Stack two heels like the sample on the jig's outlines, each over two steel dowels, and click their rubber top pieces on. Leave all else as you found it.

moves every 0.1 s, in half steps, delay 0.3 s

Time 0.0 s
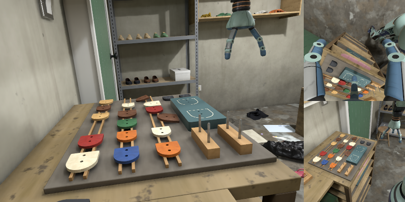C516 R582513442500600500519500402142t500418647i571541647m429541647e618404377

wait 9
Rt500501500i499500500m501500500
R499500498t500512500i490494500m510494500
hold
R499500498t500511500i491495500m509495500
Rt500507499i491495499m509495499
Rt500506500i491495500m509495500
Rt500505500i491495500m509495500
Rt500506500i490494500m510494500
Rt500507500i490494500m510494500 B500499500
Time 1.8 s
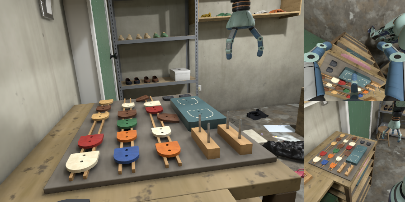C516 R582513441500600500519500402120t500432647i559534647m441534647e618404377

Rt500508500i490494500m510494500 B502495499
Rt500508500i490494499m510494499 B504490498
Rt500508500i490494495m510494495 B505484497
Rt500508500i490494491m510494491 B507479497
Rt500508500i489494487m511494487 B508475496
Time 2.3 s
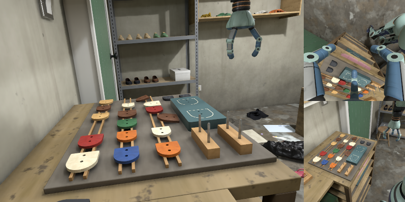C516 R582513442500600500519500402088t500443647i543525647m457525647e617404379

Rt500511495i490494490m510494490 B509472496
Rt500512491i490495494m509495494 B510469495
Rt500512489i491495498m509495498 B511466494
Rt500513490i489494499m511494499 B512464494
Rt500510494i495497500m509495500 B512464494
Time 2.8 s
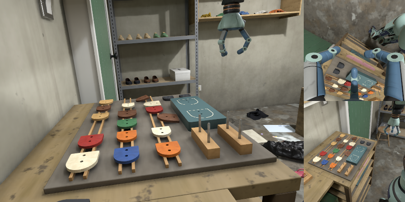C516 R576513455500600500517500402054t500457645i527515634m473515634e611404392

Rt500507497i496497500m504497500 B512465494
Rt500505499i497498500m503498500 B511466494
Rt500504500 B511467495
Rt500505500 B510470496
Rt500507500 B509473496
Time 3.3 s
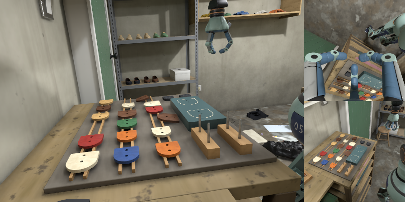C516 R569513475500600500515500401027t500473633i517510633m484509633e602404411

B507478496
Rt500503500 B506482497
Rt500502498i495497497m505498497 B504487498
Rt500500499i499500500m501500500 B503492498
Rt500503498i496498497m504498497
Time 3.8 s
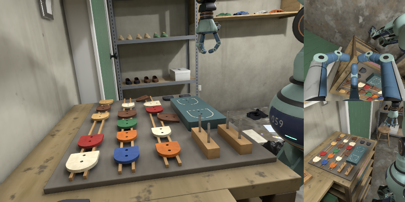C516 R563514490500600500514500401019t500481633i515508633m486508633e596404424

Rt500501501i502501501m498501501
Ri502501501
hold
hold
R498502487
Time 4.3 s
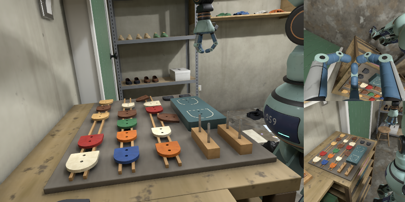C516 R562513493500600500513500401013t500484632i512507631m488507631e595404426

R494502470
R490504443
R485506418
R484506403
R483506397
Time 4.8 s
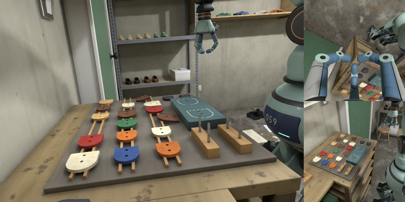C516 R562514488500600500513500401016t500483633i514508632m486508632e596403422

R483508395
R482508393
R482506393
R482506393
R482508393
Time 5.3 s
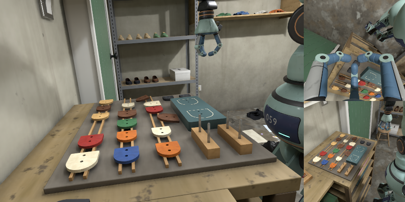C516 R557516461500600501513501401016t500483633i514508632m486508632e603399406

R480508394
R480508394
R482508393
R482506393
R482506393
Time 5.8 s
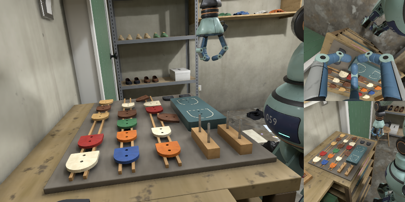C516 R553517434500600501513501401016t500483633i514508632m486508632e610398400

R479508392
R479508392
R479508392
R480508394
R479506392498502501500
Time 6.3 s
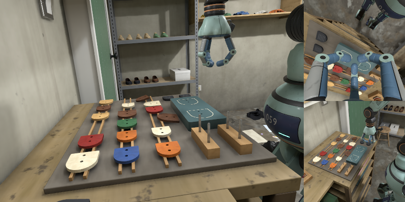C516 R548520402500600501513501401016t500483633i514508632m486508632e611398401

R481506392
R481508392
R480512394
R482524407
R485534427
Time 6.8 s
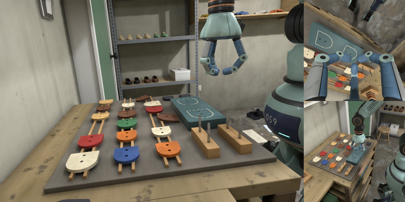C516 R543521373500600501512501401016t500483633i514508632m486508632e601400397

R490536456
R495532480
R498518496
R500506500
hold
